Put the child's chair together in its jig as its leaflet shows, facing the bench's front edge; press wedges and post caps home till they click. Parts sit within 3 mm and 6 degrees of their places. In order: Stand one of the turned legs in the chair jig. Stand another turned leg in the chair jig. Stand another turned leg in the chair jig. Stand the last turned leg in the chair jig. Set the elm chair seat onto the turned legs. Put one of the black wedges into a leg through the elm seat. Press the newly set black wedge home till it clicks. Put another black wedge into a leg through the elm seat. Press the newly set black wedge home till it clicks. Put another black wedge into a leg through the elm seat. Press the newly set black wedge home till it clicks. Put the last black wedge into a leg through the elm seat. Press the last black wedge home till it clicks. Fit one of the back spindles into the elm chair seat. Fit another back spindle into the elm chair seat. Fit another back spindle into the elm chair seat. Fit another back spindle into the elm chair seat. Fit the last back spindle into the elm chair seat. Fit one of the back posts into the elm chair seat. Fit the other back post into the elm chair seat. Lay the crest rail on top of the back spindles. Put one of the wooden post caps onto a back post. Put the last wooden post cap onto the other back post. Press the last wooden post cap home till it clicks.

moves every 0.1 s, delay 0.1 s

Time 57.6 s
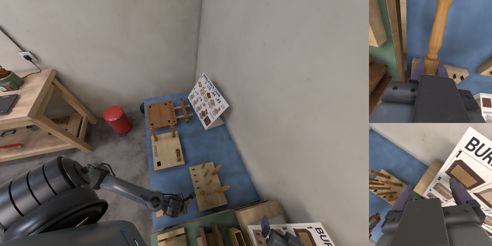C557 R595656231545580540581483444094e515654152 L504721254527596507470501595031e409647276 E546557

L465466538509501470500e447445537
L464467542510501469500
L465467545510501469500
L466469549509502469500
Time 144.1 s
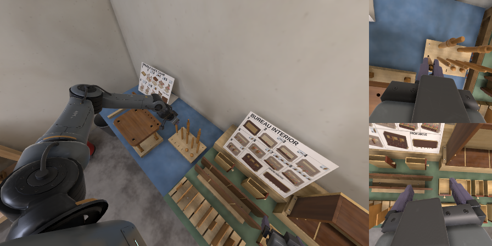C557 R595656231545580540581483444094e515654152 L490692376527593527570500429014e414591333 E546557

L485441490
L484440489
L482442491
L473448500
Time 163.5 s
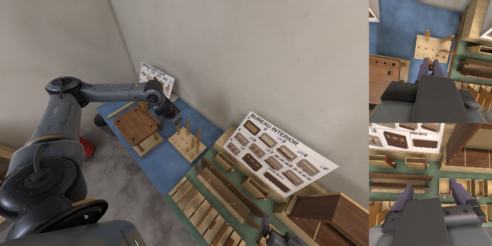C557 R595656231545580540581483444094e514654152 L494657355527592527570500429014e403580330 E546557

L449489534
L448495537
L448497537
L447497537
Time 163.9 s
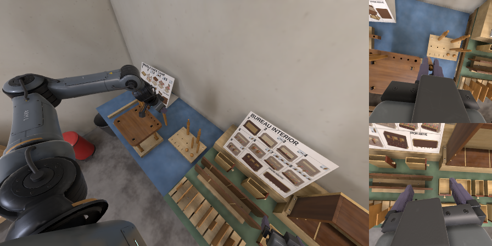C557 R595656231545580540581483444094e514654152 L473650369527593526570500428014e388572321 E546557

L448497537
L452499535
L457501532
L469506524
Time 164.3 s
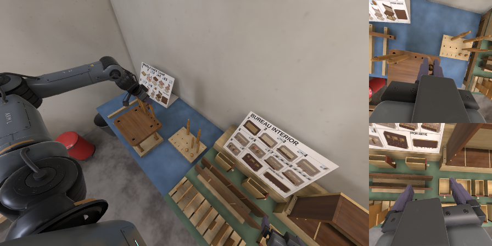C557 R595656231545580540581483444094e514654152 L450649385527593526570500428014e381567315 E546557

L481511516
L490511509
L495507506
L497504503
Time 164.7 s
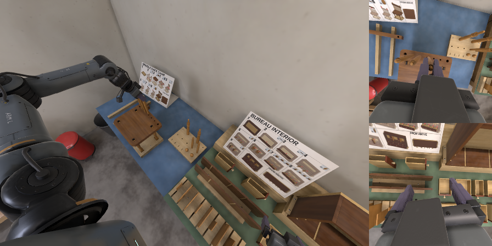C557 R595656231545580540581483444094e515654152 L440652393527593526570500428014e381568315 E546557

hold
L500500500
hold
hold
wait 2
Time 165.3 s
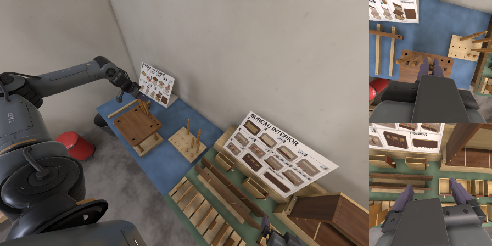C557 R595656231545580540581483444094e515654152 L439653393527593526570500428014e382568315 E546557

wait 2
L499502499
L498504499
L498505499
L499505500
L500505500
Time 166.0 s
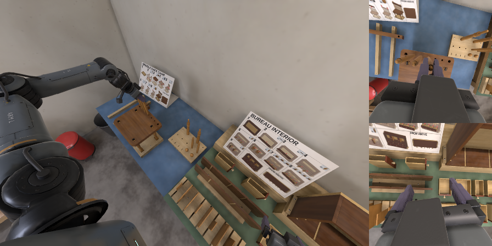C557 R595656231545580540581483444094e515654152 L439655393527593526570500428014e382568315 E546557

L501505500
L501505500
L500505500
L500505500
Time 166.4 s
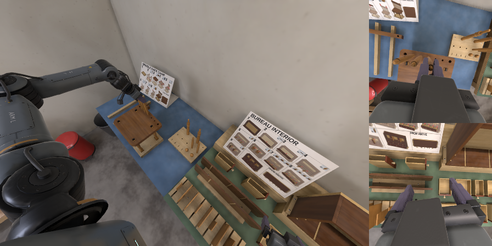C557 R595656231545580540581483444094e515654152 L439657393527593526570500428014e382568316 E546557

L500505500
hold
hold
hold
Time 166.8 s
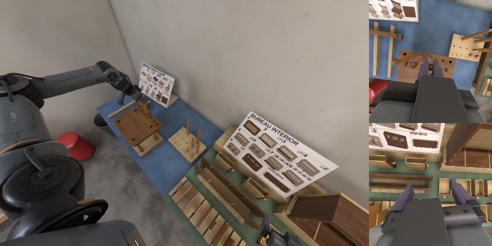C557 R595657231545580540581483444094e515654152 L439659393527593526570500428014e382569316 E546557

L500500500
hold
hold
hold
L500500500500500500516
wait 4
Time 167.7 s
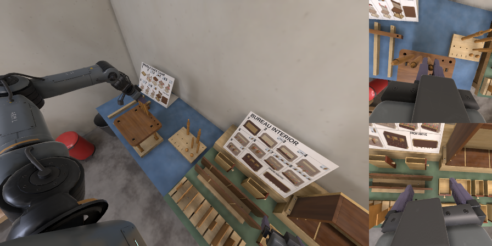C557 R595656231545580540581483444094e515654152 L439659393527593526570500428023e382569316 E546557

hold
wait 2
L493493493
L486485485
L485479478
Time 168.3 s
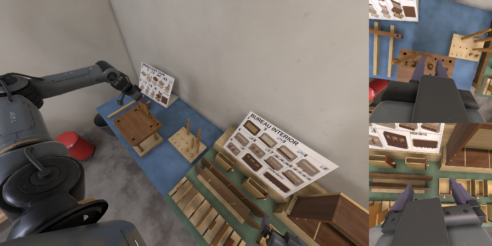C557 R595656231545580540581483444094e515654152 L438657392527593526570500428030e381568315 E546557

L494478472
L517487469
L540499468
L552506467
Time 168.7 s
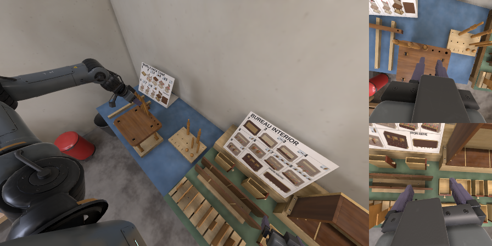C557 R595657231545580540581483444094e515654152 L437649381527593527570500429030e375561307 E546557

L553509468
L552513470
L552517472
L551523474
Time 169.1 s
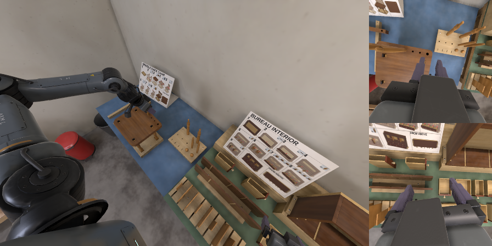C557 R595656231545580540581483444094e515654152 L460653367527593527570500429030e380566313 E546557

L550527477
L549531480
L547534481
L546536482e541530519
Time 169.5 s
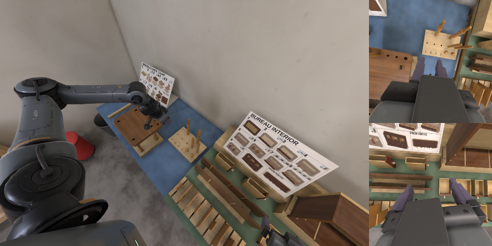C557 R595656231545580540581483444094e515654152 L482665357527593526570500429030e394578325 E546557

L545538484e543529516
L546537485
L544538485
L541538487
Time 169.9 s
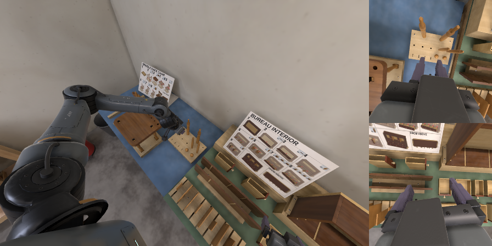C557 R595656231545580539581482444094e515654152 L503681349527593526570500428030e413592332 E546557

L536538490
L526535497
L516531504
L508526507
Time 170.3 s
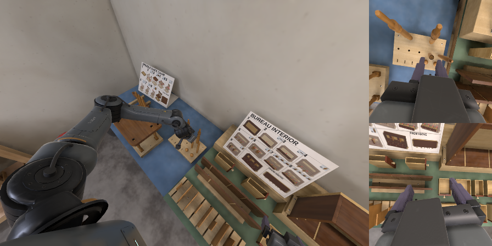C557 R595656231545580539581482444094e515654152 L518698345527593526570500428030e429605332 E546557

L505520506e510506498
L502511504
hold
hold
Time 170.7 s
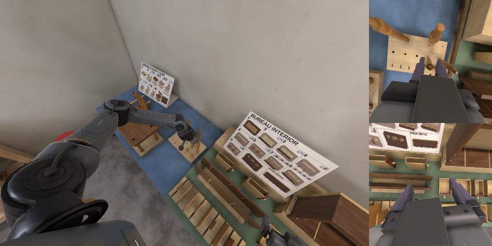C557 R595657231545580540581483444094e515654152 L521707347527593526570500428030e434608331 E546557

hold
hold
L500500500500500500470
L500500500
hold
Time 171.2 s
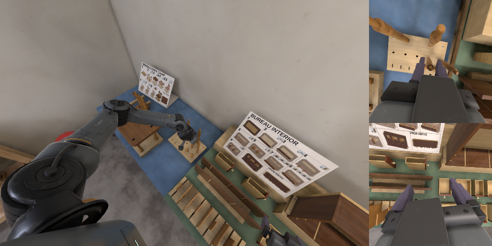C557 R595657231545580540581483444094e515654152 L521707348527593526570500428030e434608331 E546557

hold
hold
hold
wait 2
L500487500
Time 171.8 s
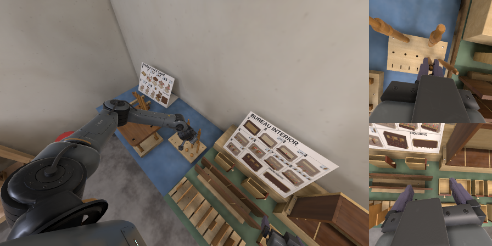C557 R595657231545580540581483444094e515654152 L521707348527593526570500428014e434608331 E546557

L499472499
L493459499
L487450497
L483445495
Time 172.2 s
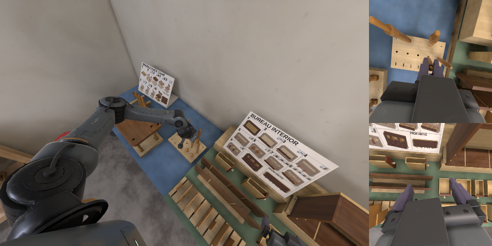C557 R595657231545580540581483444094e514654152 L520696347527593526570500428014e430604332 E546557

L482443495e480471506
L481443494
L479444495
L473448502
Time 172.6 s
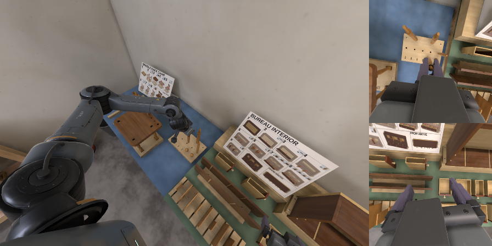C557 R595657231545580540581483444094e514654152 L512671345527592527570500428014e421592334 E546557

L466455510
L458470521
L453485530
L451493534
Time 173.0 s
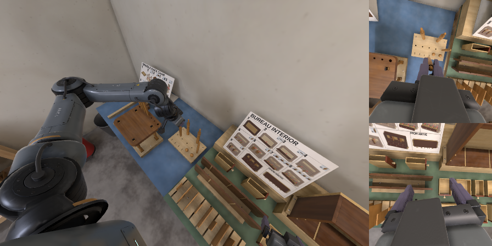C557 R595657231545580540581483444094e514654152 L497652349527593527570500428014e406581331 E546557

L451496535
L451497536
L451497536
L451497537
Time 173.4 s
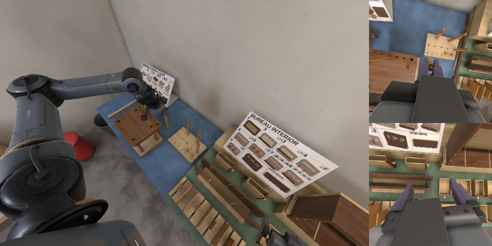C557 R595657231545580540581483444094e514654152 L476650364527593526570500428014e389573322 E546557

L452498536
L456500532
L463502528e493499494
L474507521
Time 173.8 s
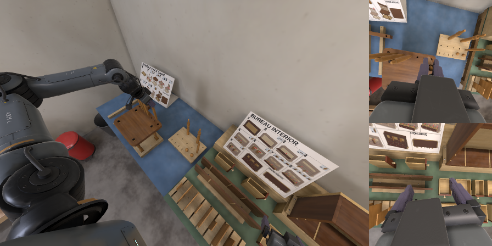C557 R595657231545580540581483444094e514654152 L455649379527593526570500428014e382567315 E546557

L485510514
L491510508
L495507505
L497504503
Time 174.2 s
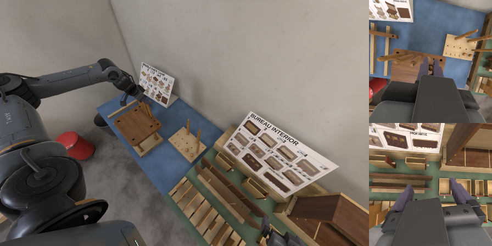C557 R595656231545580540581483444094e515654152 L447653386527593526570500428014e381568315 E546557

hold
hold
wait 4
L499501499
L498502498
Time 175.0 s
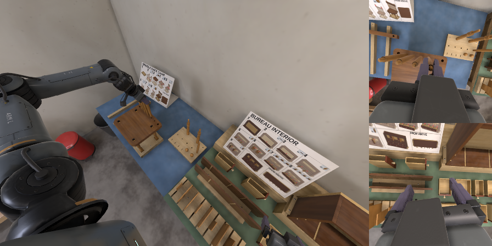C557 R595656231545580540581483444094e515654152 L446654387527593526570500428014e381568315 E546557

L498504498
L499505499
L500505500
L500505500
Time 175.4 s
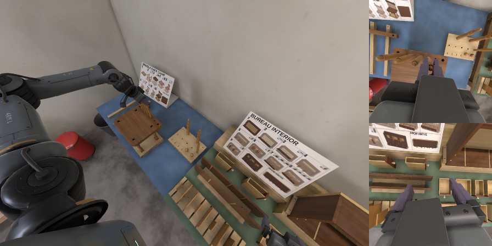C557 R595656231545580540581483444094e515654152 L445656387527593526570500428014e381568314 E546557

L500506500
L500506500
L500505500
L500504500
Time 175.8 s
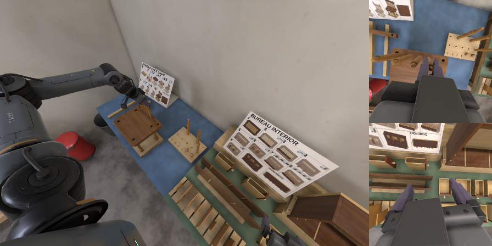C557 R595656231545580540581483444094e515654152 L445658387527593526570500428014e381568315 E546557

L500503500
hold
L500502500
hold
hold
L500500500
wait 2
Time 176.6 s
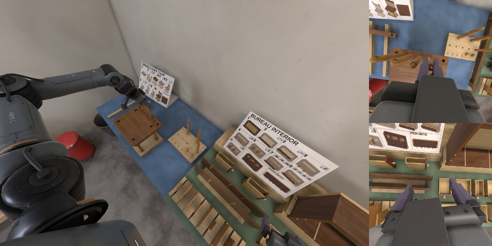C557 R595657231545580540581483444094e515654152 L445659387527593526570500428014e382568315 E546557

hold
L500500500500500500516
hold
hold
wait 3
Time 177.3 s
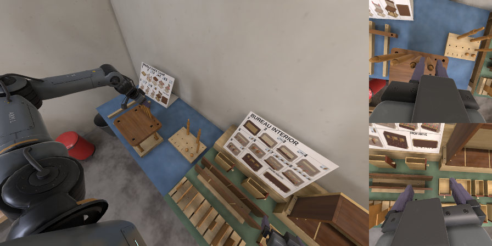C557 R595656231545580540581483444094e515654152 L445659387527593526570500428030e382568315 E546557

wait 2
L493492493
L487484485
L486479478
L495479473
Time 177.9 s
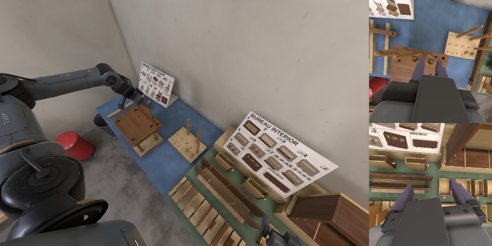C557 R595656231545580540581483444094e515654152 L442655383527593526570500429030e378566312 E546557

L519489470
L542502470
L553510471
L554513471
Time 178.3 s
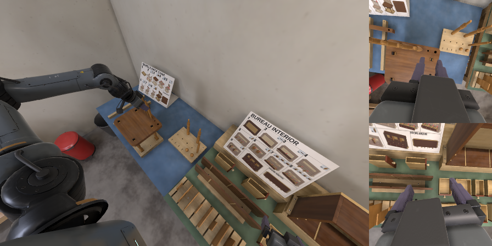C557 R595657231545580540581483444094e515654152 L450650371527593527570500428030e376563309 E546557

L553518472
L552522474
L551526476
L549528476
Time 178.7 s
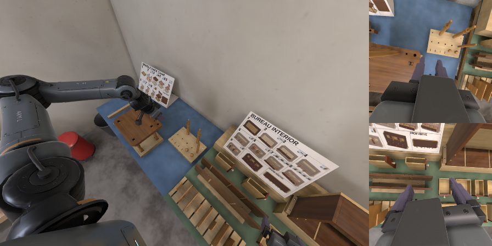C557 R595656231545580540581483444094e515654152 L473658359527593526570500429030e387572320 E546557

L548530477
L548532478e544529520
L547533478
L547532479
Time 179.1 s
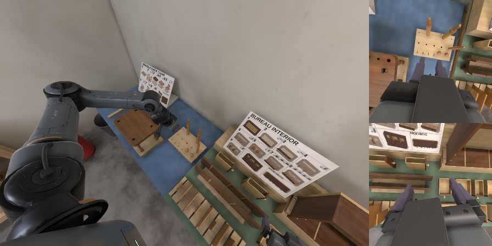C557 R595656231545580539581482444094e515654152 L495672349527593526570500428030e405585330 E546557

L547534477
L547533478
L544533481
L539534486
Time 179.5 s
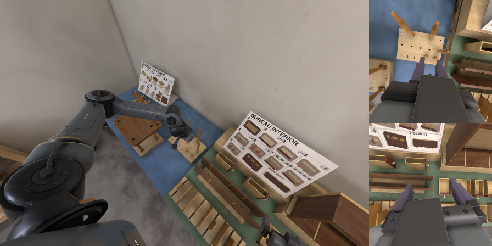C557 R595656231545580539581482444094e515654152 L516686339527593526570500428030e426599333 E546557

L528534495e530518494
L517532502e520512495
L509525506
L505519506
